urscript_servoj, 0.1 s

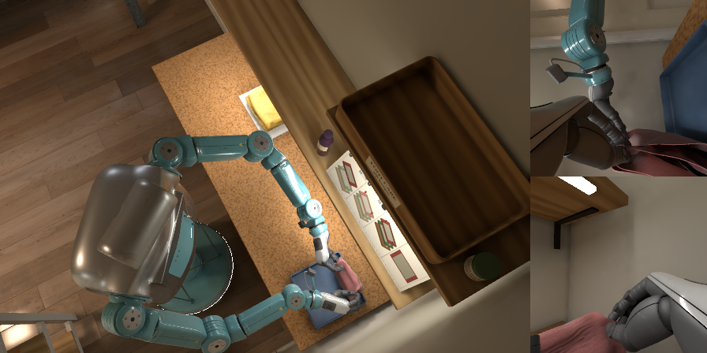R joints 52 7 -50 63 -26 -38 110, 724 -49 142, 63 45 -63, 76 -50 41, 0, tips 16 42 122, 20 56 125, 4 57 124. L joints 74 28 -91 69 6 11 16, 659 38 141, 78 -29 -56, 9 93 -36, 0, tips 12 -40 125, 20 -50 126, 4 -51 126. Torso joints 324. Base. Camera 449 -173 1698, -6 30 -95, 98 18 -1
servoj([0.9100, 0.1182, -0.8676, 1.0912, -0.4476, -0.6701, 1.9142]) # right
rq_move(255) # right
set_thumb([0.016, 0.042, 0.122]) # right
set_index([0.020, 0.056, 0.125]) # right
set_middle([0.004, 0.057, 0.124]) # right
servoj([1.2864, 0.4912, -1.5847, 1.2116, 0.1012, 0.1942, 0.2749]) # left
rq_move(255) # left
set_thumb([0.012, -0.040, 0.125]) # left
set_index([0.020, -0.050, 0.126]) # left
set_middle([0.004, -0.051, 0.126]) # left
set_torso([0.324])
set_base([0.000, 0.000, 0.0000])

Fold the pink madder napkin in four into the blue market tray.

servoj([0.8795, 0.1491, -0.8617, 1.1503, -0.4448, -0.6819, 1.9100]) # right
set_thumb([0.017, 0.050, 0.119]) # right
set_index([0.020, 0.048, 0.122]) # right
set_middle([0.004, 0.055, 0.123]) # right
servoj([1.2803, 0.4995, -1.5850, 1.2547, 0.0962, 0.1632, 0.2687]) # left
set_thumb([0.017, -0.060, 0.117]) # left
set_index([0.020, -0.037, 0.120]) # left
set_middle([0.004, -0.043, 0.122]) # left
set_base([0.000, 0.000, 0.0001])
